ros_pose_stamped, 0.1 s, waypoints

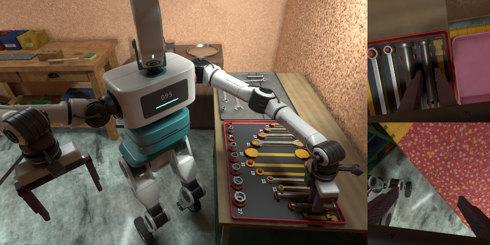R 299 -411 258, 0 0 -100, 0 -100 0, 128. L 670 240 41, 9 10 -99, 75 -66 0, 26. Base. Camera 773 -359 787, -64 44 -63, 60 80 -5
right_pose: {position: {x: 0.2988, y: -0.4115, z: 0.2580}, orientation: {x: 1.000, y: 0.000, z: 0.001, w: 0.000}}
right_gripper: {position: 0.1280}
left_pose: {position: {x: 0.6698, y: 0.2402, z: 0.0408}, orientation: {x: -0.909, y: -0.410, z: -0.064, w: 0.028}}
left_gripper: {position: 0.0255}
base: {forward: 0.0000, left: 0.0000, turn_left: 0.000}

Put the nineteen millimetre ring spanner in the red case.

right_pose: {position: {x: 0.2990, y: -0.4119, z: 0.2581}, orientation: {x: 1.000, y: 0.000, z: 0.001, w: 0.000}}
left_pose: {position: {x: 0.6697, y: 0.2401, z: 0.0639}, orientation: {x: -0.909, y: -0.410, z: -0.064, w: 0.028}}
